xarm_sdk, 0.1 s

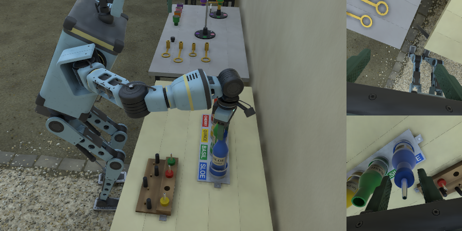R 575 -525 221, -1 0 -100, -50 -86 1, 46. L 422 327 380, 0 0 -100, 0 -100 0, 110. Base. Camera 347 -1322 945, 5 78 -63, 100 -6 1
right.set_servo_cartesian([574.6, -524.7, 221.2, 179.6, 0.3, -30.2])
right.set_gripper_position(354)
left.set_servo_cartesian([421.8, 326.7, 379.6, 180.0, -0.1, 0.0])
left.set_gripper_position(850)
base.move(0.0, 0.0, 0.0)

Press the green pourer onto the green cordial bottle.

right.set_servo_cartesian([574.5, -524.7, 227.3, 179.6, 0.3, -30.2])
left.set_servo_cartesian([421.6, 326.8, 379.2, 179.9, -0.1, 0.0])
base.move(0.0, -0.3, 0.0)
